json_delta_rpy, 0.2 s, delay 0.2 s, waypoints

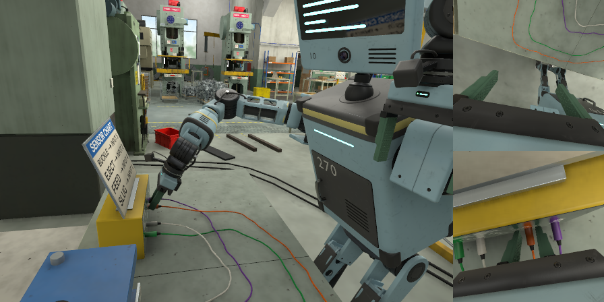R 645 -199 923, 49 -3 -87, -7 -100 0, 28. L 273 335 1240, 0 0 -100, 0 -100 0, 110. Base. Camera 649 602 1374, -28 -91 -32, -96 28 5

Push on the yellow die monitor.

{"right": {"position": {"x": -46.9, "y": 9.9, "z": 50.9}, "rotation": {"roll": 0.1, "pitch": -0.5, "yaw": 0.1}, "grip": 0.74}, "left": {"position": {"x": -0.1, "y": 0.1, "z": 0.1}}, "base": {"forward": -0.1, "left": -0.5, "turn_left": 0.0}}
